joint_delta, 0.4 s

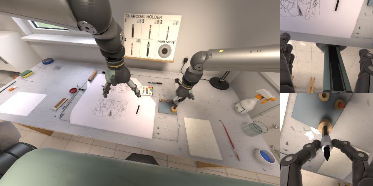R joints 115 33 -125 108 -65 13 -139, 515 -198 137, 1 -2 -100, 49 -87 2, 18, tips 0 -19 144, 23 98 132, 0 17 146, -23 98 133. L joints 141 32 -112 128 -69 38 -86, 392 126 322, 0 0 -100, 0 -100 0, 126, tips 0 76 145, 23 -74 147, 0 -74 147, -23 -74 147. Torso joints 689. Base. Camera 131 10 651, 63 8 -77, 13 -99 0

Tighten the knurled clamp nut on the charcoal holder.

R472514541494465486797483t500522490i500490507m500470484r500490507 B500500500
